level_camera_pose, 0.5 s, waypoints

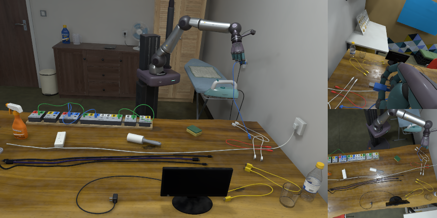R 510 381 1498, 27 96 -10, -24 -4 -97, 3, tips 17 34 106, 22 57 109, 7 46 62, -10 44 55, -22 42 50. Base. Camera 1647, 3 43 90, 100 -7 0
R628595625527596490476496403003t500500500i500500500m500500500r500500500l500500500 B500500500

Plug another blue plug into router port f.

R600567616510599492480494402000t502516491i500483489m500500501r500500501l501499500
